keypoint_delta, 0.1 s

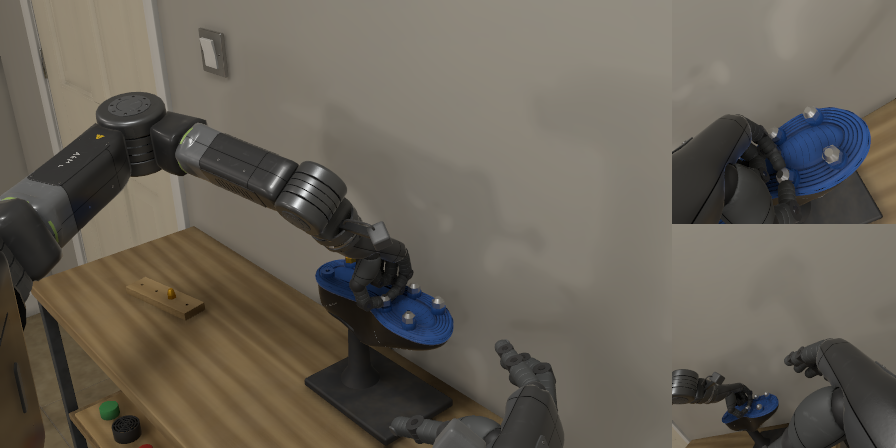R 82 429 560, -44 22 87, 84 -25 48, 96, tips 15 -12 123, 21 106 124, 4 106 125, -13 107 122, -28 104 102. L 34 581 957, -1 100 0, -74 0 -67, 3, tips 18 -33 106, 18 -60 107, 7 -44 67, -9 -40 59, -21 -40 54. Base. Camera 785, -2 43 90, 100 6 0

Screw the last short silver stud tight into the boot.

R500500500 L501501501500500511502500489t500494498i501504498m500500497r499499498l500499498 B500500500
